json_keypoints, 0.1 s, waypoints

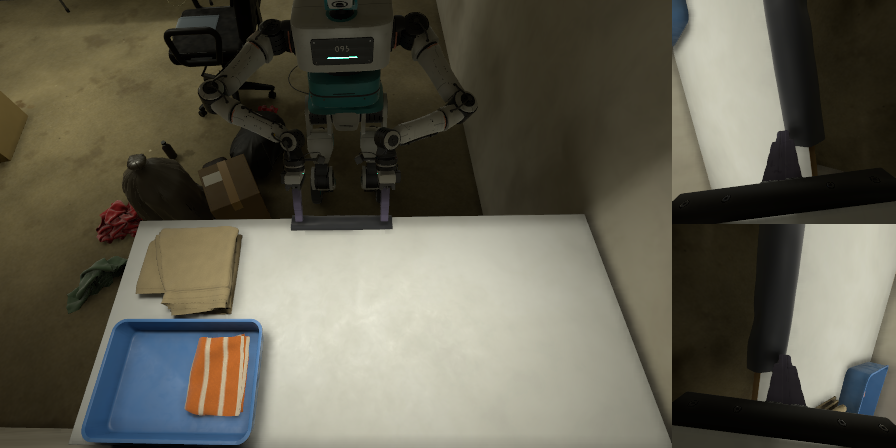R 616 -153 861, 59 0 -81, 81 0 59, 0. L 619 133 862, 59 0 -81, -81 -1 -59, 0. Base. Camera 1192 35 1869, -48 -5 -88, -2 100 -5
{"right": {"points": [545.1, -152.7, 958.4, 607.7, -152.6, 855.5, 623.8, -152.5, 867.3]}, "left": {"points": [548.4, 133.4, 958.8, 610.5, 132.9, 855.7, 626.8, 133.0, 867.4]}, "base": [0.0, 0.0, 0.000]}

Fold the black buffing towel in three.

{"right": {"points": [542.4, -153.0, 954.4, 604.6, -153.0, 851.2, 620.8, -152.9, 862.9]}, "left": {"points": [543.3, 133.6, 954.9, 605.6, 133.0, 851.8, 622.1, 133.1, 863.8]}}
